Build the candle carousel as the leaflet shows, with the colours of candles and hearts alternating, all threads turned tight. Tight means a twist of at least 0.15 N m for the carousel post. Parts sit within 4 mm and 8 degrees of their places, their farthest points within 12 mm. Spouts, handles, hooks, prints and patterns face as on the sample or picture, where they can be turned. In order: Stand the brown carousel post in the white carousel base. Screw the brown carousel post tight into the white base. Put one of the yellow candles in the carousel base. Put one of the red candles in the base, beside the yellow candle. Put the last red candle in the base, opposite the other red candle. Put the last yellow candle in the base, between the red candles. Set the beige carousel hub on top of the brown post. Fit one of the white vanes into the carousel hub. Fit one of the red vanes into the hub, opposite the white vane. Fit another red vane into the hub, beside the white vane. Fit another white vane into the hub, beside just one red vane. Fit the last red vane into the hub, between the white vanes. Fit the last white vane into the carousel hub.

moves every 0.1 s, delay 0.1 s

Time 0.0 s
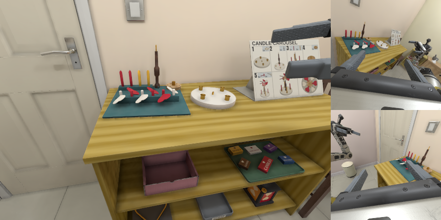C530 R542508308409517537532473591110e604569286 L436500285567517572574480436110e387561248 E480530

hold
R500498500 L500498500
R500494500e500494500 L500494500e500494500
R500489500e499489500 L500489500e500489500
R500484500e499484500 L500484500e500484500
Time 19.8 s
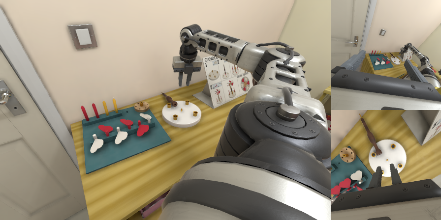C537 R519577401498599516599500510024e566533337 L412496234509517598598480495110e397558175 E442537

R500497499490488498500
R500499499495466499500
R501500500499450499500
R501500500501445500500
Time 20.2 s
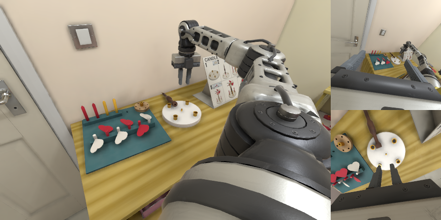C537 R519575400500600500595500532024e559532341 L412496234509517598598480495110e397558175 E442537

R500500500501444500500
R500500500500444500500
R500500500500444500500
R500500500500444500500
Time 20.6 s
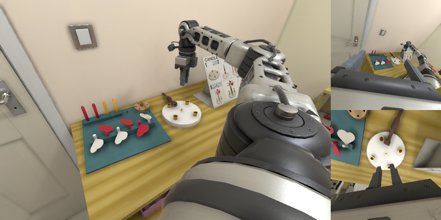C537 R519575400500600500542500591024e559532341 L412496234509517598598480495110e397558175 E442537

R500500500500443500500
R500500500500443500500
R500500500500444500500
R500500500500444500500
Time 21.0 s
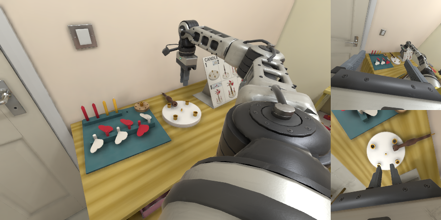C537 R519575400500600500462500593024e559533341 L412496234509517598598480495110e397558175 E442537

R500500500500444500500
R500500500500444500500
R500500500500444500500
R500500500500444500500
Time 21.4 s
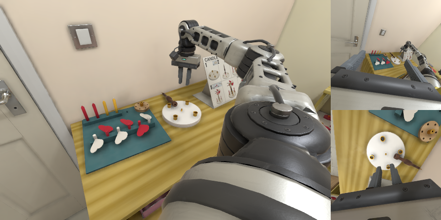C537 R519575400500600499407500536024e559533341 L412496234509517598598480495110e397558175 E442537

R500500500500456500500
R500500500500478500500
R500500500500494500500
hold
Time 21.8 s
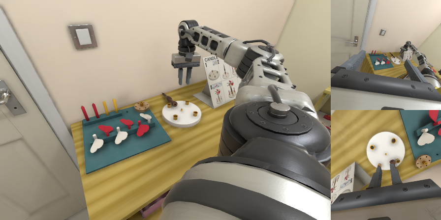C537 R519575400500600499403500477024e558533341 L412496234509517598598480495110e397558175 E442537

R501500500500500500486
hold
R500500500
hold
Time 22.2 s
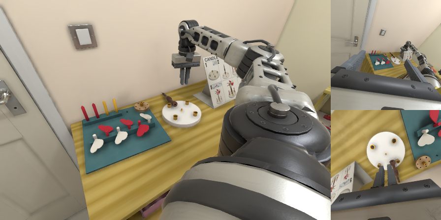C537 R519575400500600499403500476010e559533341 L412496234509517598598480495110e397558175 E442537

R500500500500513500500
R500500500500535500500e501497500
R500500500500551500500
R500501500500556500500
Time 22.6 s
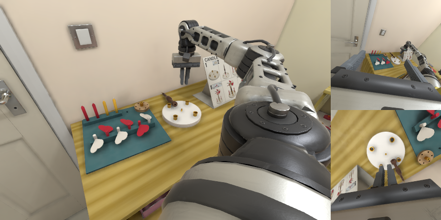C537 R519575400500600499400500499010e559533341 L412497234509517598598480495110e397558175 E442537

R500501500500557500500
R500500500500557500500
R500500500500557500500
R500500500500557500500
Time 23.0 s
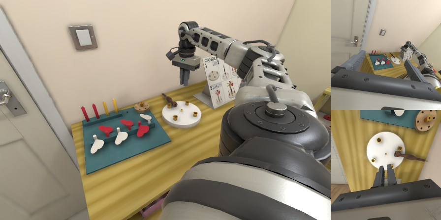C537 R519576400500600500431500573010e559533341 L412497234509517598598480495110e397559175 E442537

R500500500500557500500
R500500500500558500500
R500500500500558500500
R500500501500557500500
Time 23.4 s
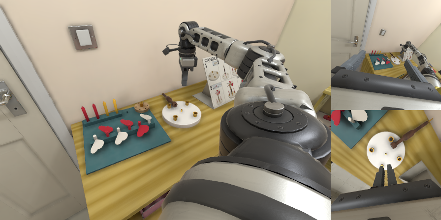C537 R519576400500600500508500600010e559533341 L412497234509517598598480495110e397559175 E442537

R500500501500557500500
R499500500500557500500
R500500500500557500500
R500501500500557500500
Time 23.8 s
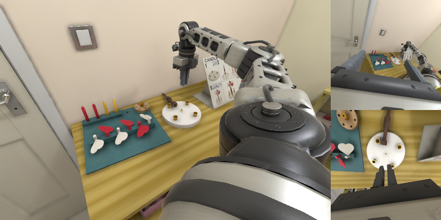C537 R519576400500600500579500561010e559533341 L412497234509517598598480495110e397559175 E442537

R500500500500557500500
R500500500500557500500
R500500500500557500500
R500501500500558500500
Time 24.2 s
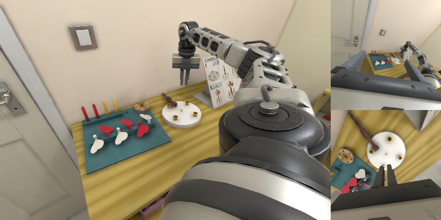C537 R519576400500600500599500483010e559533341 L412497234509517598598480495110e397559175 E442537

R500500500500558500500
R500500500500557500500
R500500500500557500500
R500500500500557500500
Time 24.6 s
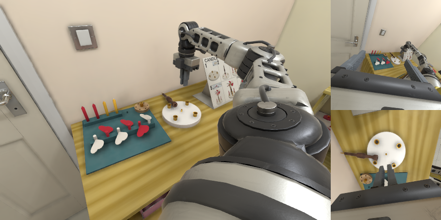C537 R519576400500600501553500415010e559533341 L412497234509517598598480495110e397559175 E442537

R500500500500557500500
R500500500500557500500
R500501499499545500500
R500501499499523500500
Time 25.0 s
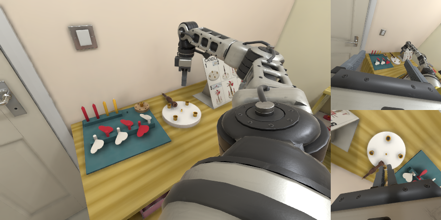C537 R519576400501600501473501404010e559533341 L412497234509517598598480495110e397559175 E442537

R500500500
hold
hold
R499502502502495501535
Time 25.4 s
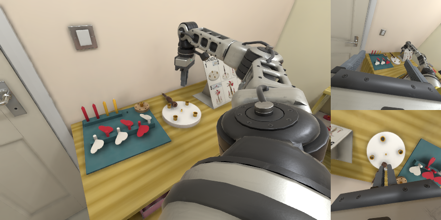C537 R519577400501600500454500411010e558533341 L412497234509517598598480495110e397559175 E442537

R498504503503489501500
R498506505504484501500
R497507506504482501500
R497507506505481501500
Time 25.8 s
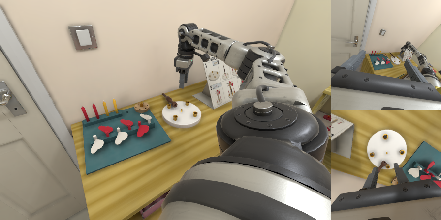C537 R518578402499600503467503406045e559533341 L412497234509517598598480495110e397559175 E442537

R496507506505481500500
R497507506505481500500
R496507506506481500500
R497507506506482500500
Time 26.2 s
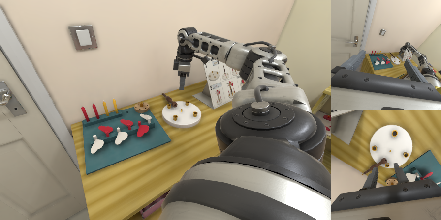C537 R517581404497599510494509401045e560533340 L412497234509517598598480495110e397559175 E442537

R497507506506482499500
R496507506505482499500
R496507506505481499500
R497507506506481498500
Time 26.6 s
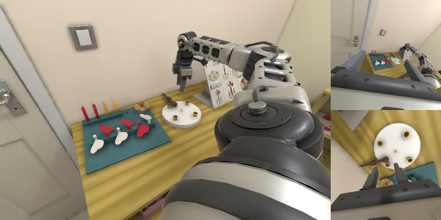C537 R516584407494598517521518404045e562533340 L412497234509517598598480495110e397559175 E442537

R497507505506482498500
R497507506506482498500
R497506506507482498500
R497507506507482497500
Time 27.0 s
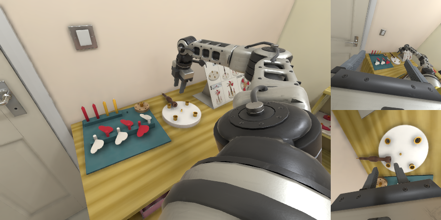C537 R514587409491597523547524415045e563533339 L412497234509517598598480495110e397559175 E442537

R497507506506482496500
R496507506506482496500
R496506506507482497500
R496506505507483496500
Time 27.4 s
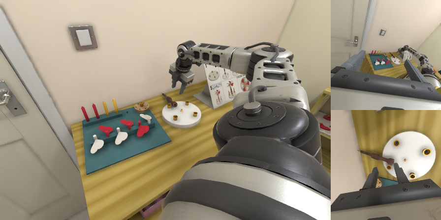C537 R513590412489595529569528433045e563533339 L412497234509517598598480495110e397559175 E442537

R497507506507483496500
R496507506507483495500
R497507506507483495500
R496506506507483495500
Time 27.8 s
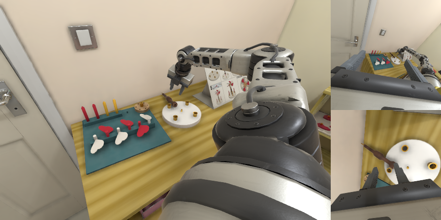C537 R511593414487592536585529456045e564533339 L412497234509517598598480495110e397559175 E442537

R497506506507483495500
R497507505508483494500
R497507505508483494500
R497506506508484494500
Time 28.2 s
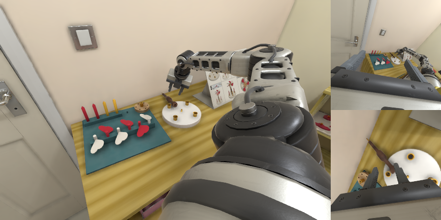C537 R510596417484589542595525482045e564533339 L412497234509517598598480495110e397559175 E442537

R497506506508484493500
R496507506508484493500
R496507506507484493500
R497506506508484493500
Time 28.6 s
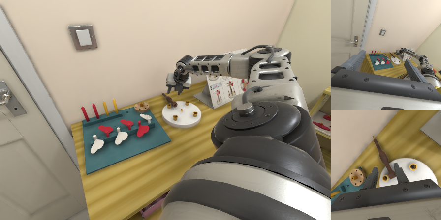C537 R508599419482586548598516509045e563533339 L412497234509517598598480495110e397559175 E442537

R497506505508485493500
R498505504507487493500
R498504504506490494500
R499503502503494497500
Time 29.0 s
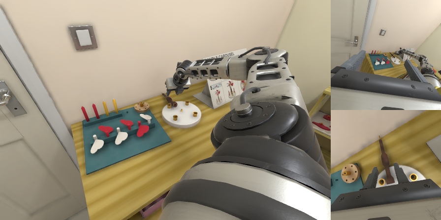C537 R507601421479582553595504531045e563534339 L412497234509517598598480495110e397559175 E442537

hold
R500500500500500500500
hold
hold
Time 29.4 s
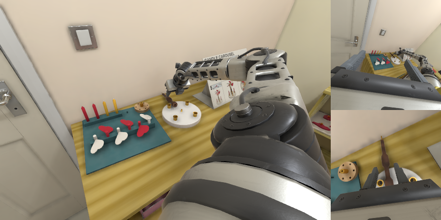C537 R507602422479581554593500536045e562534339 L412497234509517598598480495110e397559175 E442537

R498505504
R495512508
R493520513
R492523516
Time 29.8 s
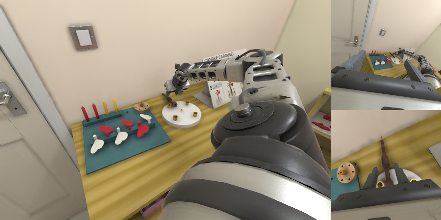C537 R506604423479581554593500536045e560536341 L412497234509517598598480495110e397559175 E442537

R493521515
R495517511
R497513509500500500500
R497511507e487505504
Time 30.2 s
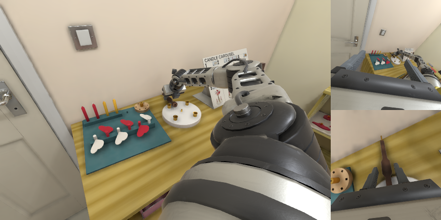C537 R503613429479581554593500536045e552543343 L412497234509517598598480495110e397559175 E442537

R498506504
R499501502
hold
R501500500500500500477
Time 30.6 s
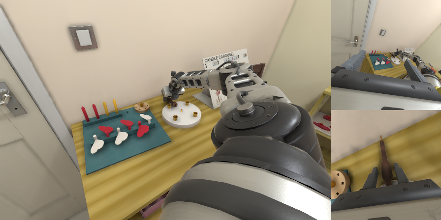C537 R502616431479582554593500536045e549545344 L412497234509517598598480495110e397559175 E442537

hold
R500500500
hold
hold
R500500500500500500493
R500500500500500500504
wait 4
R500492500
